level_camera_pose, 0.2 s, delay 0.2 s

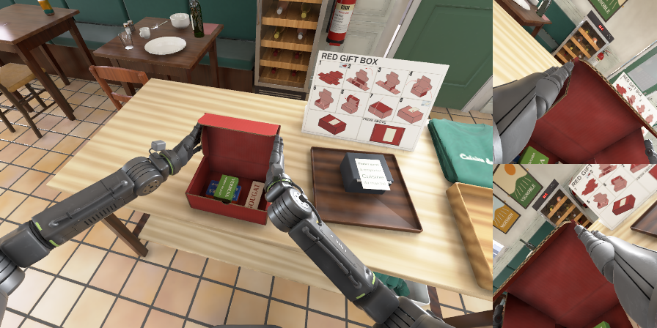R 21 446 414, -75 12 65, 66 17 73, 28, tips 49 86 62, 22 124 77, 3 130 84, -15 124 78, -34 104 69. L -84 444 441, 97 11 19, 21 -17 -96, 26, tips 47 -87 62, 23 -122 79, 4 -130 85, -15 -123 80, -33 -101 74. Base. Head 0 50. Camera 1418, 0 77 64, 100 0 0
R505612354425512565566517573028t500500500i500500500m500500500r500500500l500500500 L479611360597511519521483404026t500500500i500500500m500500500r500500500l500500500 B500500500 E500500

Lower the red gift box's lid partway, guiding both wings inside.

R503614347418507557557513581013t491503500i502492509m501494506r501493508l501496505 L478614353599507510510489401011i499507508m500503503r499508508l500500497
